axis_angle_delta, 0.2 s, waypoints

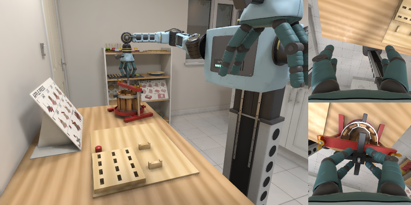R 276 -625 1042, 0 0 -100, 30 -95 0, 27, tips 19 -23 131, 19 21 131, -19 22 130, -19 -21 130. L 409 290 1167, 0 0 -100, 0 -100 0, 112, tips 19 66 131, 19 -66 131, -19 -66 131, -19 66 131. Base. Camera 747 483 1212, -49 -82 -28, -86 51 0

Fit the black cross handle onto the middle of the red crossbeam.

right position: 0.1 0.2 2.3; rotation: -0.42 -0.50 0.76 0.7; gripper: 2.9; thumb: 0.0 0.1 0.1; index: 0.0 -0.1 0.0; middle: 0.0 0.0 0.0; ring: 0.0 0.0 0.0
left position: 0.0 0.0 0.0; rotation: -0.72 -0.69 0.05 0.1
base: 0.0 0.0 0.0
